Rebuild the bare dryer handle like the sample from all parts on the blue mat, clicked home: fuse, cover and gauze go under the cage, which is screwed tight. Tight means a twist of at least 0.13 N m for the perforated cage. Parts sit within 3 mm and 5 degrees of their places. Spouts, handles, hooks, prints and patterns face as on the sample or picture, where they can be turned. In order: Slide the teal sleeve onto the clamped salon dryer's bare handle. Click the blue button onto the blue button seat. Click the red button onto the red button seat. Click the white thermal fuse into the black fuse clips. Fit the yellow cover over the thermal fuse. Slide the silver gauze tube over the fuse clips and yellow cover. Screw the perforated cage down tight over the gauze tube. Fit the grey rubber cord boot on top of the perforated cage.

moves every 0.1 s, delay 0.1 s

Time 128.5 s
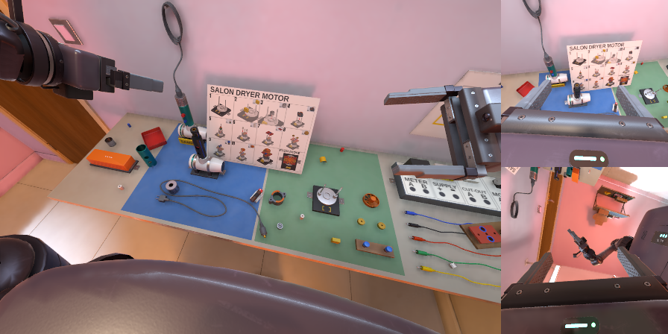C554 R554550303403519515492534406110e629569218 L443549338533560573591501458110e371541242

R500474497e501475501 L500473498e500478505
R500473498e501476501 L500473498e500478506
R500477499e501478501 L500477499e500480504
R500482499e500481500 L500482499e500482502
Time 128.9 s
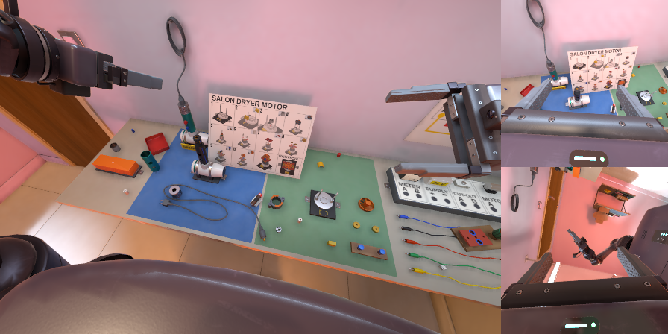C554 R554549303403519515492534406110e629568218 L443547338533560573591501458110e371541243

R500485499e500482499 L500485499e500482498
R499489498e499485499 L499489499e500483495
hold
L500499498
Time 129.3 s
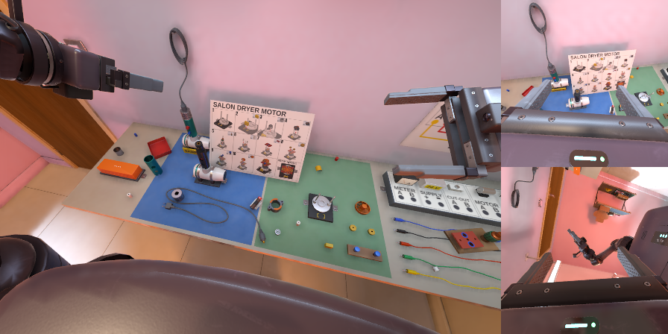C554 R554551303403519515492534406110e629569218 L443549338533560573591501458110e371540242

hold
hold
hold
L495509500500498500460
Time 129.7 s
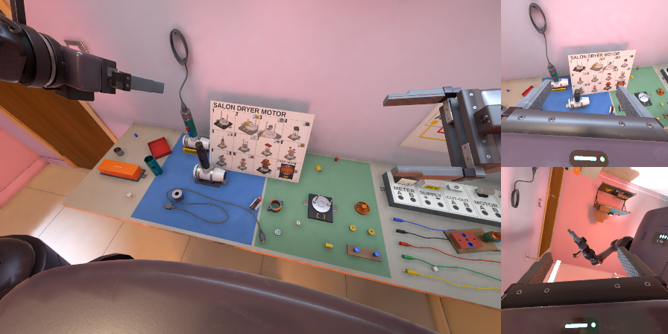C554 R554551303403519515492534406110e629568218 L443549338533560573591501458110e371540242

L490520502499496500460
L484531503499494500460
L481539503499493500500
L485531502499495500465e502503487
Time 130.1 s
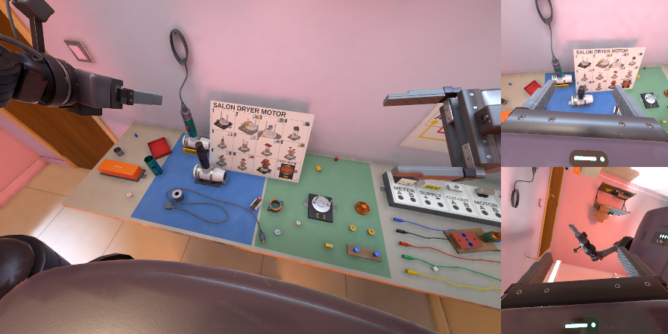C554 R554551303403519515492534406110e629568218 L438560340528561574594501465091e372539235

L490519500499497500500e498516502
L493514500499497500500e494529512
L494513500500497500500e495536517
Re500500501 L494513499500498500500e498538516
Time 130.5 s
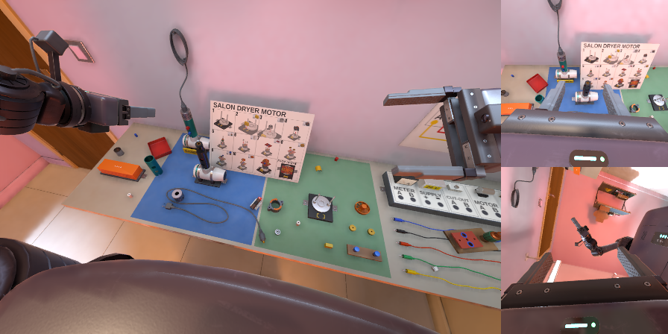C554 R554550303403519515492534406110e629568218 L434569341524562575595500470064e372545233

L493513499499498500500e500536513
R500499498 L493513499499497501500e501531512
L493516499499497501500e504533511
L493519499500497500500e508534506
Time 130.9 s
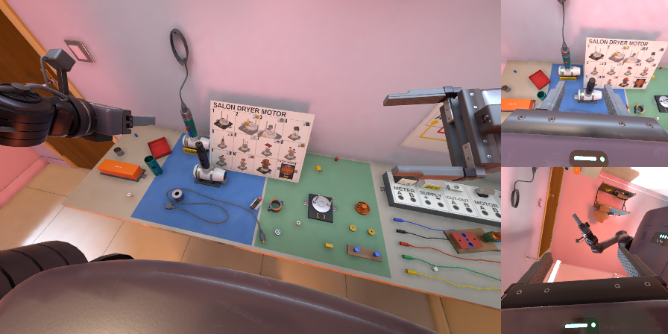C554 R554551303403519515492534406110e629568218 L431575341520563575596500473064e372561239

L492520499500496500500e507528499
L491521498499496500500e506518493
L489526499499495500500e504508482
L484537499499494500500e506504470
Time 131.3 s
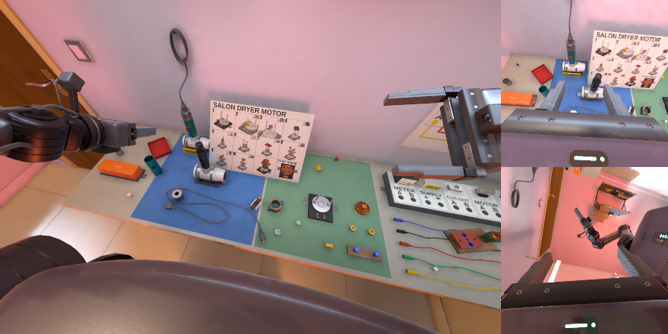C554 R554550303403519515492534406110e629568218 L427585341516563576598500479064e375574238

L480545498499492500500e509507467
L478546499500491500500e512510470
L479547500500492500500e512508474
L479547501499492500500e505494480
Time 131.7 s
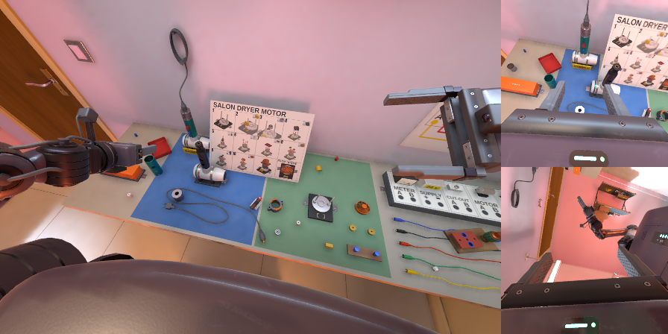C554 R554550303403519515492534406110e629568218 L419604341507564576600500491064e379577225

L479546502500491500500e497479490
L479546503500491500500e489471502
L478546504500492500500e485469517
L478546507500492500500e483470533
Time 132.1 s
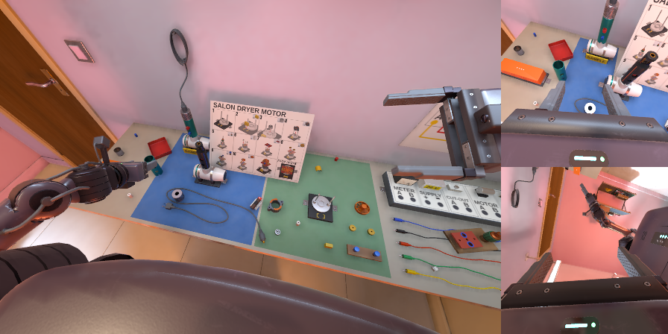C554 R554551303403519515492534406110e629568218 L409626343497565576600500504064e379570220

L478545510501492500500e483471547
L478543514501492500500e487475561
L479541518501491500500e493479570
L479537523501491500500e501485574
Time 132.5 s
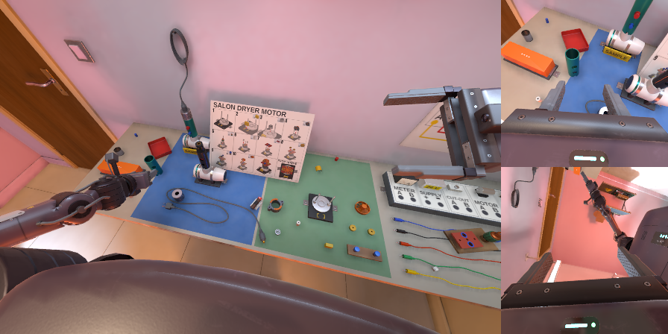C554 R554550303403519515492534406110e629568218 L399646348487565575599500517064e372557239

L480533528501492500500e509493570
L482527533501492500500e515501560
Re500501501 L485518532501493500500e514507543
L491511524500496500500e511509527
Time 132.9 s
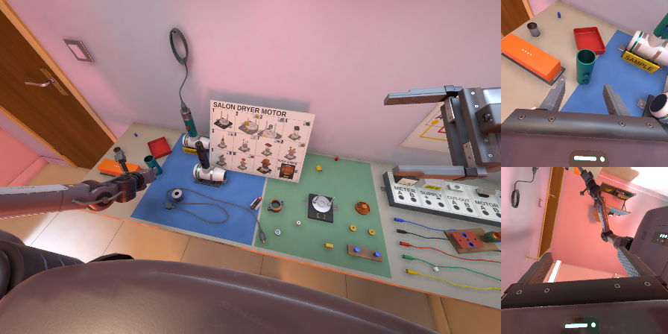C554 R554550303403519515492534406110e629568218 L390660361478564574596500529064e374553268

L495505513500498500500e507507515
L498500505e503504506
hold
L500498499
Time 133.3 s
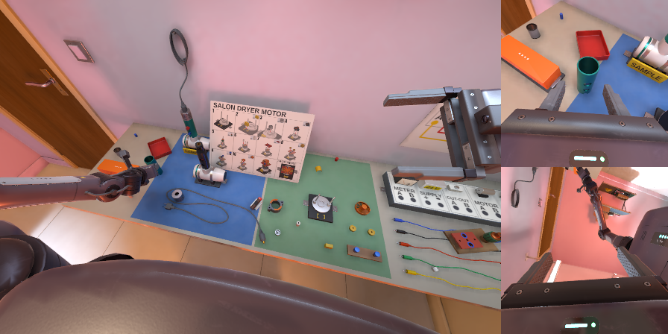C554 R554551303403519515492534406110e629569218 L388663366476564573595500531064e377557275

hold
L500500503498500500500
L499503507495500499500
L497505512491500497500
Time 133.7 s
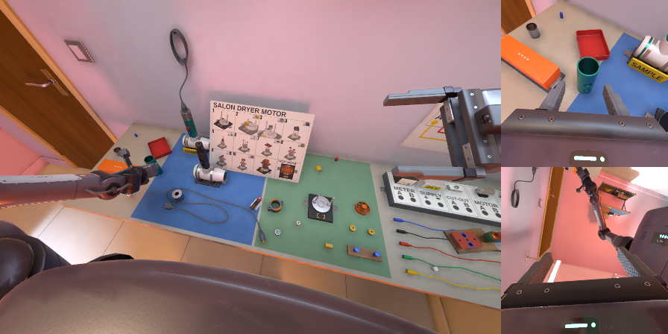C554 R554551303403519515492534406110e629569218 L388663368476565572595500531064e377557276

L496507515488500496500e507505513
L496507518487500496500e510506518
L495509517486499496500e514504524
L496505517489499496500
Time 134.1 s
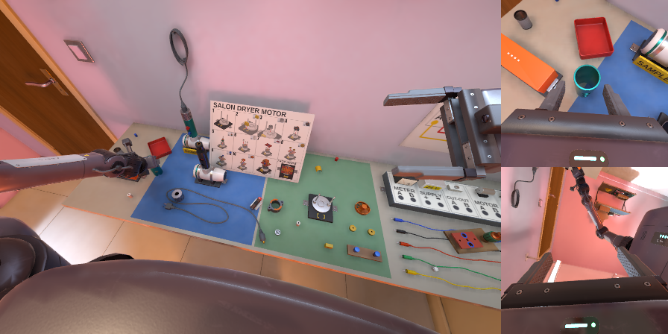C554 R554550303403519515492534406110e629568218 L386667375480578559595500531064e380558281

L497504515
L498502510
L499500503
L499499499500500500500
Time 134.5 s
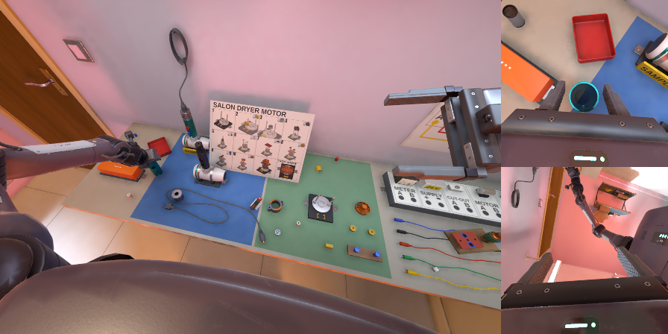C554 R554550303403519515492534406110e629569218 L385669380482583553595500532064e385559288

L500499499500500500471
hold
hold
L500499499
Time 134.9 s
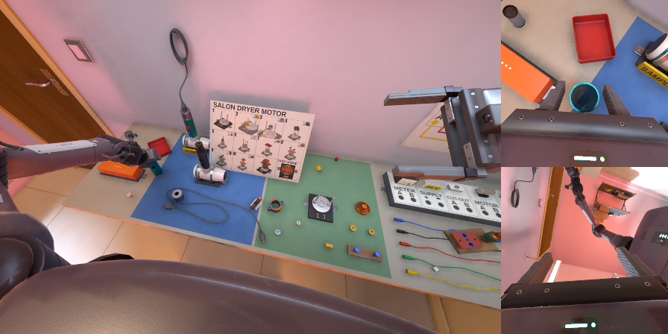C554 R554550303403519515492534406110e629569218 L385669381482583553595500532064e385559289

hold
hold
hold
hold
hold
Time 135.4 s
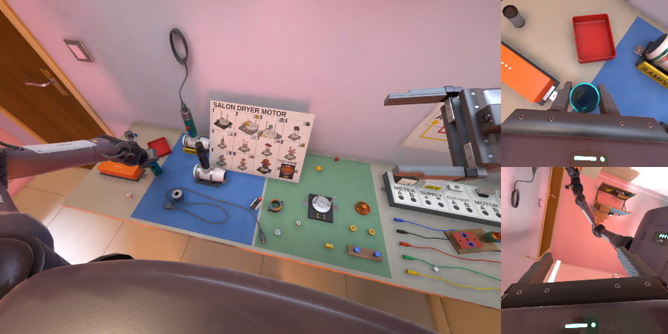C554 R554550303403519515492534406110e629569218 L385669381482583553595500532042e385559289

L500499499500500500490
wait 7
L501498498
hold
L500498498
hold
L500498499
hold
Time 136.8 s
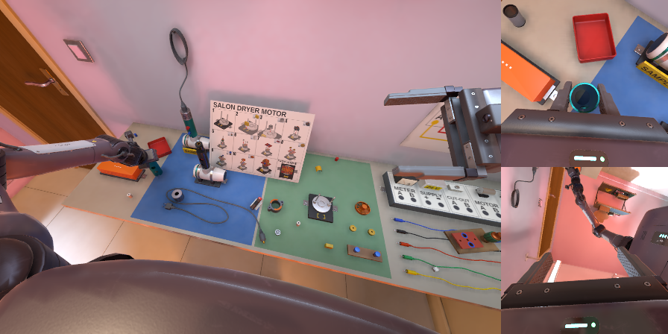C554 R554550303403519515492534406110e629569218 L385668380482583553595500532042e385559288

L500497499
L501488499
L501477499500501500500
L505465498499504500500
L509457497499508500500
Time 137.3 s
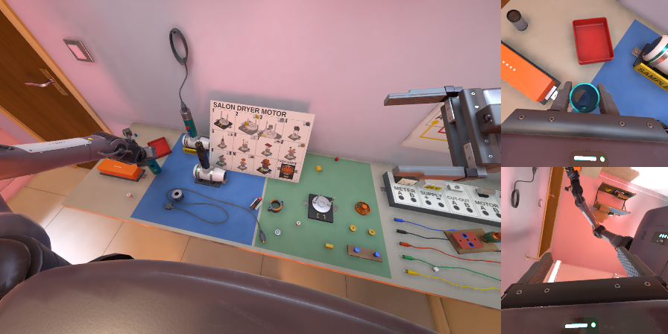C554 R554550303403519515492534406110e629569218 L385664380483583553595500531042e383557286

L516453497499509500500
L523454496499509500500
L528455496499510500500
L531456496499510500500
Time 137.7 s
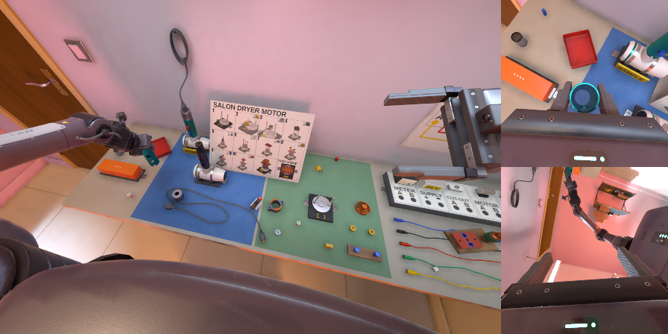C554 R554550303403519515492534406110e629569218 L392645380489584553598500519042e378552278

L533458495499510500500
L534459494499510500500
L536461494500510500500
L537462495500510500500
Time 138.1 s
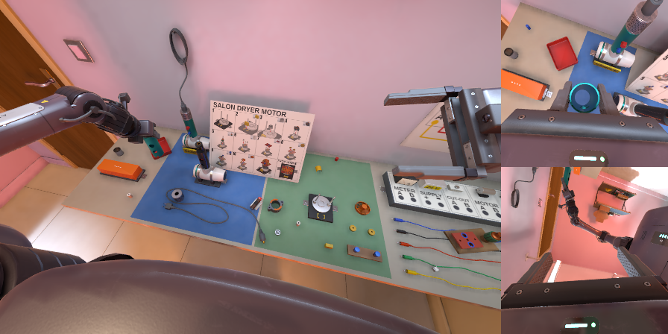C554 R554550303403519515492534406110e629568218 L405626378498585553600500504042e376550274

L539464495500510500500e505492510
L540465494500510499500e506490511
L541466494500509499500e507489513
L542468493500509500500
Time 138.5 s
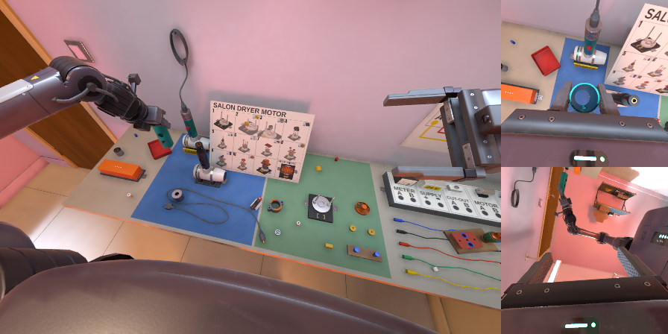C554 R554551303403519515492534406110e629569218 L422611376506585553599500489042e377547277

L544472493501510500500
L545478493501510500500
L544493493501509499500
L539508494501509499500
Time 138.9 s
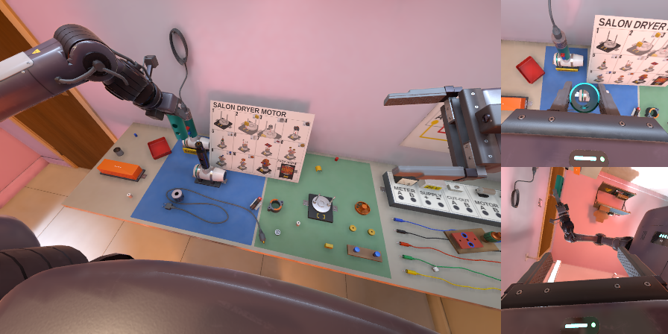C554 R554550303403519515492534406110e629569218 L441599374514584552597500474042e381543283

L523518496501507500500
L508519497501504500500
L500512498
hold
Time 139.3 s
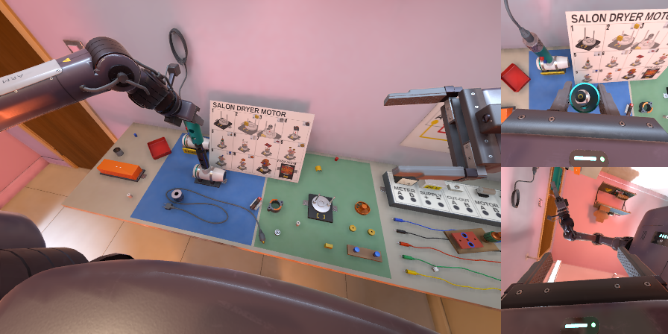C554 R554550303403519515492534406110e628569218 L452605372519584552594501465042e383543287

hold
hold
L498505500
L497512501499500500500
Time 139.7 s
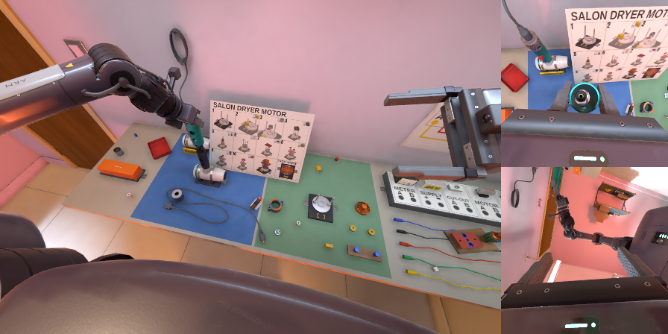C554 R554550303403519515492534406110e629569218 L452606372519583552594500465042e383544287

L497519500
L499522499
L500522499
L500519499
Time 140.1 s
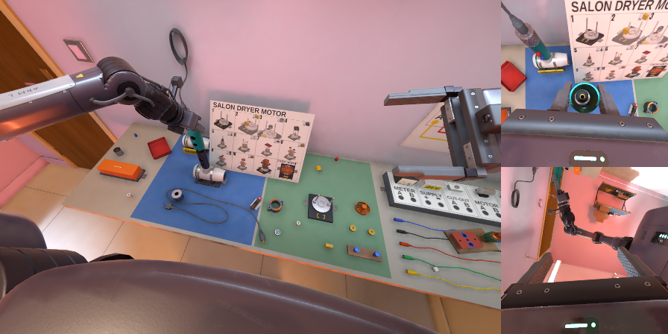C554 R554550303403519515492534406110e629569218 L452614373519584551594500465042e383546287

L500520498e503502504
Re501496499 L499524498e502503504
L499531499e504506505
L500536498
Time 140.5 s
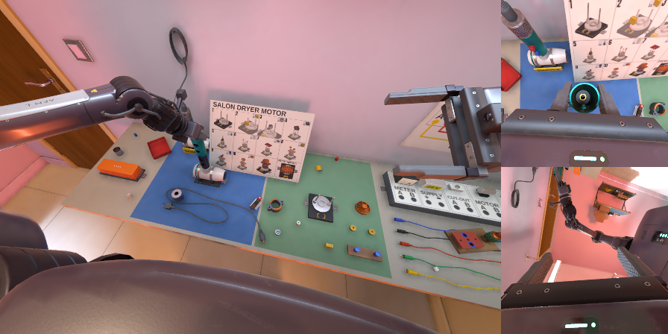C554 R554550303403519515492534406110e628568218 L451624373519584551594500465042e384547288

L500535498
L500528499
L500519499
L500512498
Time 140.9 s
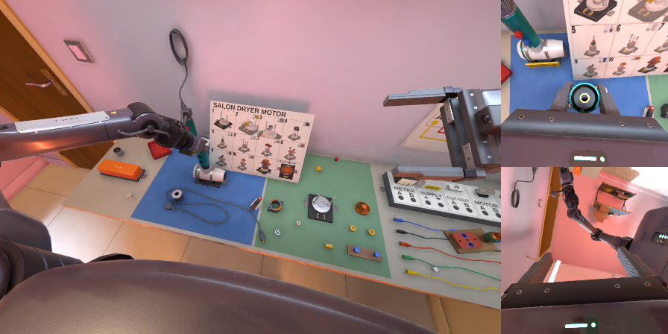C554 R554551303403519515492534406110e629568217 L452639373519584551594500465042e386552291

L499509498
L499508498
L500504499
hold
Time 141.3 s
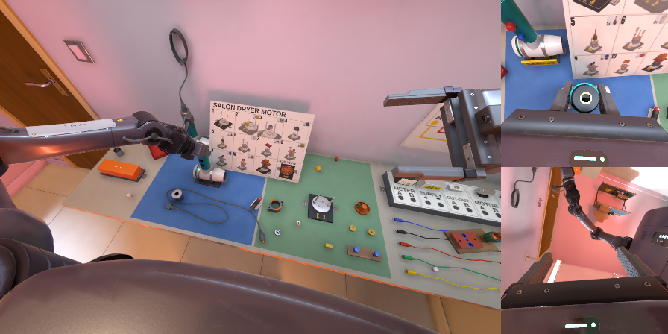C554 R554551303403519515492534406110e629568217 L452644373519584551594500465042e386553292

hold
L500508498
L500513498498501500500
L499518497
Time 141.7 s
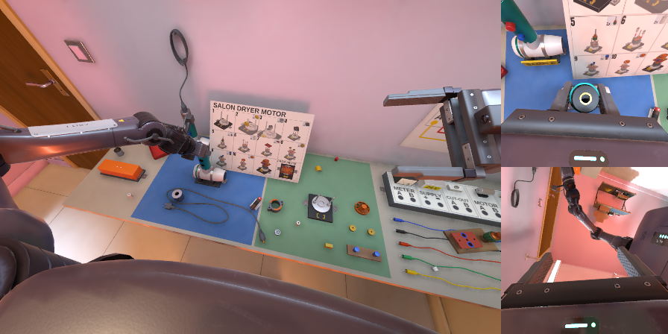C554 R554551303403519515492534406110e629568218 L451645374519584551594500465042e387553293

L500521497497501501500
L499522497
L499522497
hold
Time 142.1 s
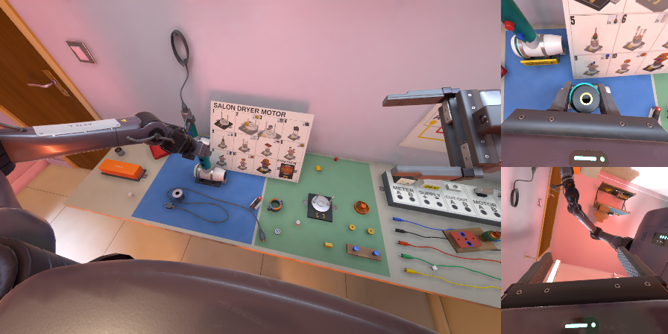C553 R554551304403519515492534406110e629568220 L451645375519584551594500465042e387554295

hold
L500509497499500500500
L500499498500500500500
L500496498
L501494498
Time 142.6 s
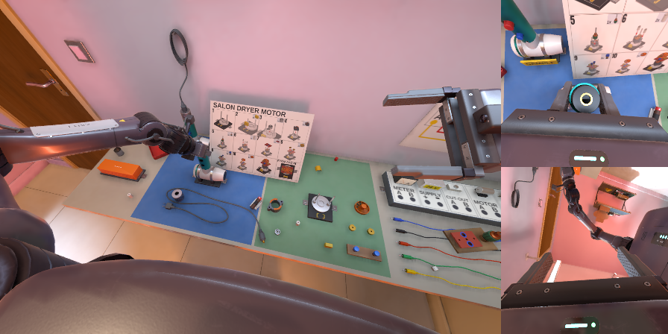C554 R554551303403519515492534406110e629568218 L451645373519584551594500465042e387554293

hold
hold
hold
hold
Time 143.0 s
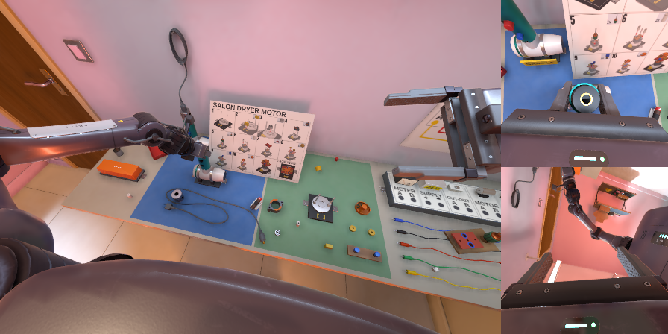C554 R554550303403519515492534406110e629568217 L452645372519584551594500465042e387554291

L500494498500500499517
hold
hold
L499496497500500500500
hold
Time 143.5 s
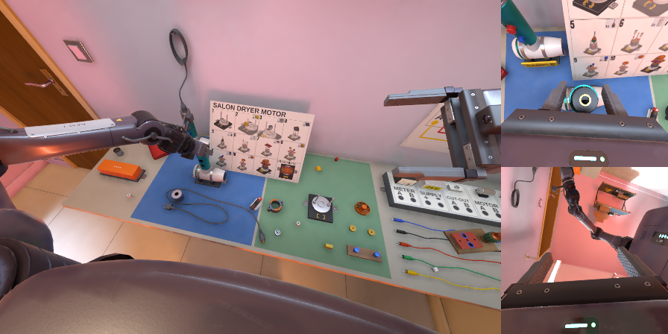C554 R554551303403519515492534406110e628568217 L452643373520583552594500465059e386553291

hold
L498501494
L495498484
L490495475500499500500
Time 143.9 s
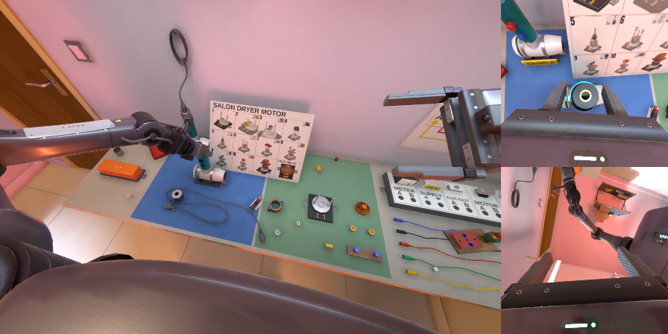C554 R554551303403519515492534406110e628568217 L451644371519584551594500465059e386553290

L486493468499496500500
L478495467499493500500
L467498471498490500500
L459503484498488500471
